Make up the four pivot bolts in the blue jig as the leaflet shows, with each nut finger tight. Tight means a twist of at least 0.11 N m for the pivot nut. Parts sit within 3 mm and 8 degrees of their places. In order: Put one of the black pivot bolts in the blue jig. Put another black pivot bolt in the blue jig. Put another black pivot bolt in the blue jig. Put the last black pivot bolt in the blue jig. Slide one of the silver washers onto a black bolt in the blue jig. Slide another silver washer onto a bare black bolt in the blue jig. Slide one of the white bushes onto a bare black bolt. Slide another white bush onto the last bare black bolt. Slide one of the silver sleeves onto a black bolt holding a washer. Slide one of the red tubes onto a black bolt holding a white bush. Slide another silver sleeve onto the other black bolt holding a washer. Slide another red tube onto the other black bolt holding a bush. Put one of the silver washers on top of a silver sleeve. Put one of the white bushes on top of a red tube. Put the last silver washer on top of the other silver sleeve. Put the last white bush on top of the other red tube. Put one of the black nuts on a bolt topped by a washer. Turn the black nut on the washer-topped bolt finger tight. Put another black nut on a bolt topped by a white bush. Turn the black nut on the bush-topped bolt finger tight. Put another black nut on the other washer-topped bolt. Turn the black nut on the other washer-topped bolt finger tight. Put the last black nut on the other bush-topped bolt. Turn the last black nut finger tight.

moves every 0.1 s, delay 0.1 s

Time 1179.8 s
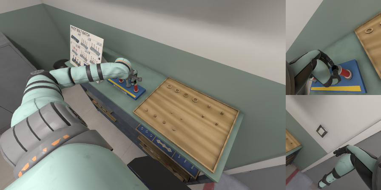C551 R627519247500600500565500576080t513490603i518589604m503590605e611518169 L483622379500600500476500403006t515475590i515449590m505463560e407569330 E540547

L500500498499542500500m500500497
L500500498500551500500
L499499500500551499500i501506498m500500497e498485501
L499499501500550499500
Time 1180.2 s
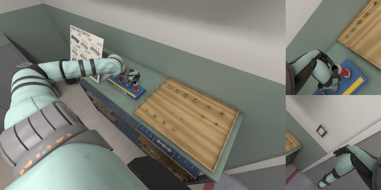C551 R627519248500600500565500576080t513490603i518589604m503590605e611518170 L483622378499600499419498441006t515475590i515449591m505463557e404560329 E540547

L500499501500550499500
L501499500500552499500t500494498m500500498
L501498498499554499500
L501498498499555499500
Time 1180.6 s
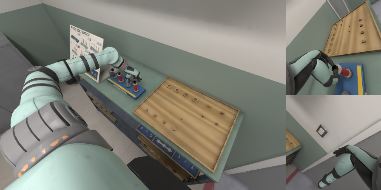C551 R627519247500600500565500576080t513490603i518589604m503590605e611518169 L483622378499600500401499516006t515475590i515449591m505463554e411569333 E540547

L501499498500555499500i501506497m500499498
L500499498500541500500
L500498499500518501500
hold
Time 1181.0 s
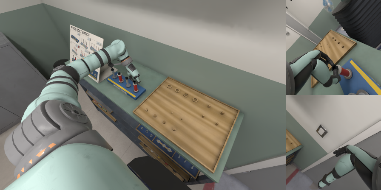C551 R627519247500600500565500576080t513490603i518589604m503590605e611518169 L483622378500600500426500567006t515475590i515449591m505462552e423572339 E540547

hold
hold
L500499499t500497499i501503499
Lt500500499i500501500
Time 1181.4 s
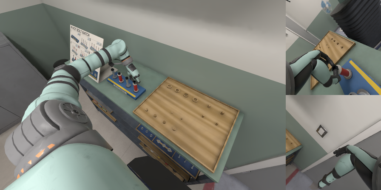C551 R627519247500600500565500576080t513490603i518589604m503590605e611518169 L483622378500600500426500568006t515475590i515449591m505462552e424572340 E540547

Lt500501500i500499500
Lt500502500i500498500
Lt500503501i500497500
Lt500504501i500497500
Lt499503500i499497500
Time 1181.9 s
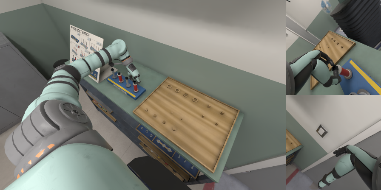C551 R627519247500600500565500576080t513490603i518589604m503590605e611518169 L483622378500600500426500568010t515477591i515447591m505462552e423572340 E540547

Lt500501500i499497500m500501504
L499498499500488500500m500501505
L499499499500466500500t500499500m500500505
L499499499500451500500m500500505
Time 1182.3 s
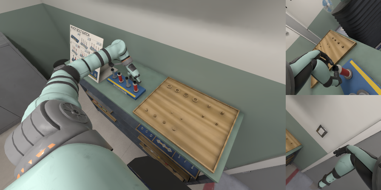C551 R627519247500600500565500576080t513490603i518589604m503590605e611518169 L483622378499600500417499555013t514479591i514443591m505463556e418571337 E540547

L498498500500446499500m500500505
L498498500501446499500
L499498500501448500500
L500499499501451499500m500500501e488471494
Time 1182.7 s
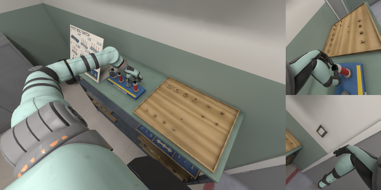C551 R627518247500600500565500576080t513490603i518589604m503590605e611518169 L483622379498600499403498477013t514479591i514443591m505463561e406560330 E540547

L501499498500454499500e494495495
L501498498500455499500e497516495
L499498499501451500500
L498498500502450500500
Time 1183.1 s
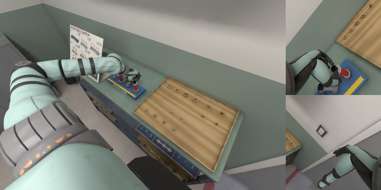C551 R627519247500600500565500576080t513490603i518589604m503590605e611518169 L483622378499600498442498419013t514479591i514443591m505463562e404563329 E540547

L499497501502466500500
L500497500502487500500
hold
hold
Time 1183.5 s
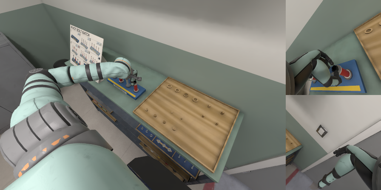C551 R627519247500600500565500576080t513490603i518589604m503590605e611518169 L483622379501600500478500402013t514479591i514443591m505463562e407568330 E540547

hold
hold
Lt500495500i500505500
hold
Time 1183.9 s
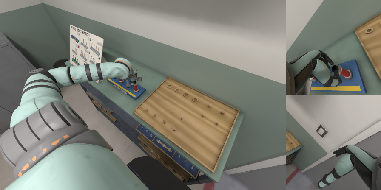C551 R627519247500600500565500576080t513490603i518589604m503590605e611518169 L483622379500600500478500402013t514478591i514443591m505463562e407568330 E540547

hold
Li500505500
Lt500502499i500501499
Lt500499498i500503498m500500499
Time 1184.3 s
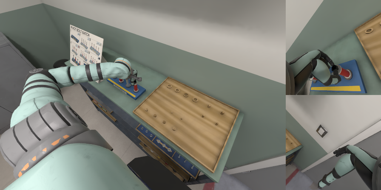C551 R627519247500600500565500576080t513490603i518589604m503590605e611518169 L483622379500600500478500402007t514475591i515448592m505463562e407568330 E540547

Lt501496497i501505497m500500497
Lt501494498
L500499499500511500500t501494498i501506498m500500497
L500500499499533500500t501493498m500500497
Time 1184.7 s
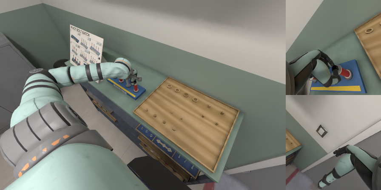C551 R627519247500600500565500576080t513490603i518589604m503590605e611518169 L483622379500600500471500404006t515475590i515449591m505463559e406567330 E540547

L499500499499547500500e489475495
L499499499500549500500i501506498m500500497
L500499500500548499500e500489502
L500499501500548499500
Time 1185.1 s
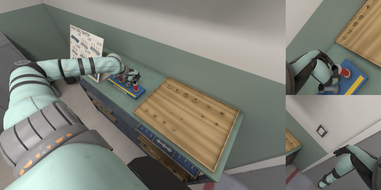C551 R627519247500600500565500576080t513490603i518589604m503590605e611518170 L483622378499600499415499448006t515475590i515449591m505463556e404558329 E540547

L500499501500549499500m500500498
L501499499499551499500
L501499498499553499500
L501499498500555500500t500494497m500499499
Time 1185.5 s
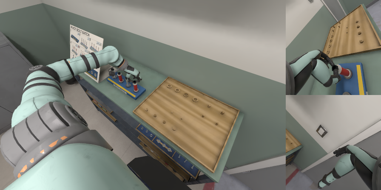C551 R627518247500600500565500576080t513490603i518589604m503590605e611518169 L483622378500600500403500522006t515474590i515449591m505463554e412569334 E540547

L501499498500553500500
L500499498499534500500
L500498498500513501500
hold
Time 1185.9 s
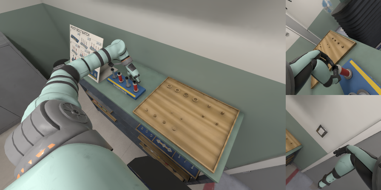C551 R627519247500600500565500576080t513490603i518589604m503590605e611518169 L483622378500600500427500568006t515475590i515449591m505462553e423572340 E540547

L499499499500500500500
L499499499
Lt500495498i501505498
Lt500498499i500502499
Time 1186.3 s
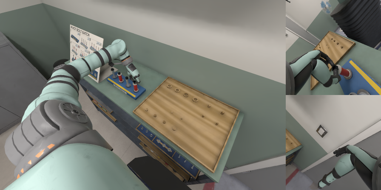C551 R627518247500600500565500576080t513490603i518589604m503590605e611518169 L483622378500600500427500568006t515475590i515449591m505462553e423572340 E540547

Lt500501500i500499500
hold
Lt500502500i500498500
Lt500503500i500498500
Lt500504500i500497500
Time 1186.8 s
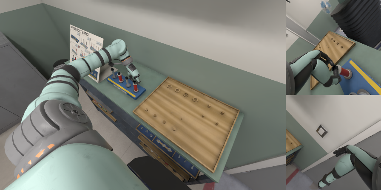C551 R627518247500600500565500576080t513490603i518589604m503590605e611518169 L483622378500600500427500568010t515477590i515447591m505462553e423572340 E540547

Lt500502500i500497500
L500498499500497500500i499497500m500501504
L500498499500479500500t499499500m500502506
L499499500500458500500m500501506
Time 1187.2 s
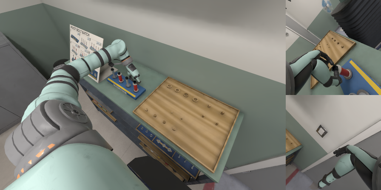C551 R627519247500600500565500576080t513490603i518589604m503590605e611518169 L483622378499600500418500557013t515479590i514444592m505463556e420571338 E540547

L498499500500448500500m500500505
L498498500500446500500m500500504
L499498500501447499500
L500498499501449499500e484470491
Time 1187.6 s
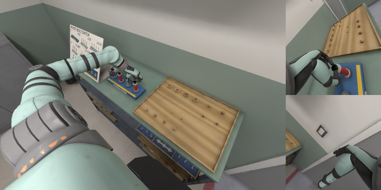C551 R627518247500600500565500576080t513490603i518589604m503590605e611518169 L483622379498600499402498480012t514478590i514443592m505464562e407562331 E540547

L500498498501452499500
L501499498501455499500e495501495
L500499498500454499500
L499497500501449499500
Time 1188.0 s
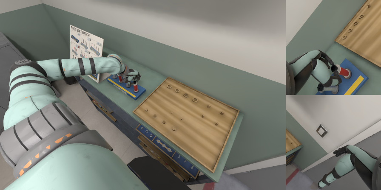C551 R627519248500600500565500576080t513490603i518589604m503590605e611518169 L483623378499600498440498420012t514478590i514443592m505464562e404561329 E540547

L499497500502455500500
L500497500502475500500
hold
hold
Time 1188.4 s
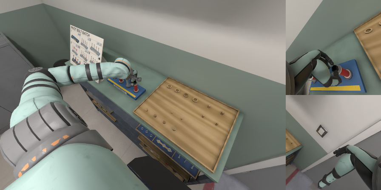C551 R627519248500600500565500576080t513490603i518589604m503590605e611518169 L483622379501600499478500402012t514478590i514443592m505464562e407567330 E540547

hold
hold
Lt500499500i500502500
Lt501495500i501505500
hold
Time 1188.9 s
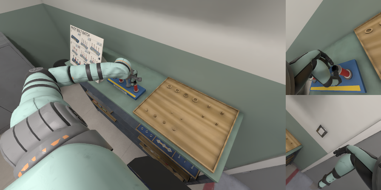C551 R627519247500600500565500576080t513490603i518589604m503590605e611518169 L483622379500600500478500402011t514478590i514444592m505464562e407567330 E540547

Li500505500
Lt500503500i501505500
Lt499501500i500502499
Lt500497498i501504497m500500498
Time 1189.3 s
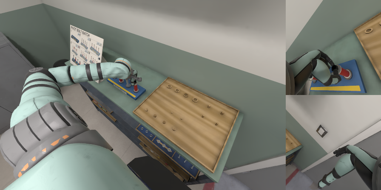C551 R627519247500600500565500576080t513490603i518589604m503590605e611518169 L483622379500600500478500402007t515476591i515449592m505464562e407567330 E540547

Lt501493497i501504497m500500497
L499498499500501500500
L500499499500519500500t501493498i501506498m500500497
L500499499500541500500m500500497e489480494
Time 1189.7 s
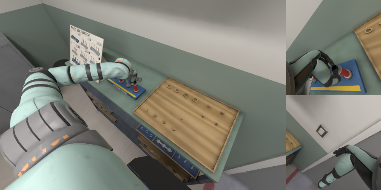C551 R627519247500600500565500576080t513490603i518589604m503590605e611518169 L483622378500600499473499404006t515475590i516449591m505464559e406565330 E540547

L500499499500549500500t500493498
L500499499500549499500m500500497
L499499501500548499500e503498503
L500499502500548499500
